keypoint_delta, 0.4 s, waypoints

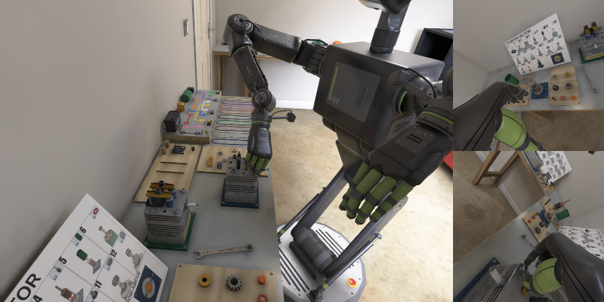R 103 520 658, -25 97 -4, 12 -1 -99, 4, tips 15 33 124, 16 60 125, 6 44 74, -10 40 66, -22 39 59. L 260 313 328, 0 100 0, 90 0 43, 96, tips 15 12 123, 21 -106 124, 4 -106 125, -13 -107 122, -28 -104 102. Base. Camera 652, 1 56 83, 100 -2 0

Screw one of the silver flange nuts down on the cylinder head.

R495501477524499537495499553t501512496i502485496m500500495r500500495l501500497 L500500501499500499499500499 B501500500
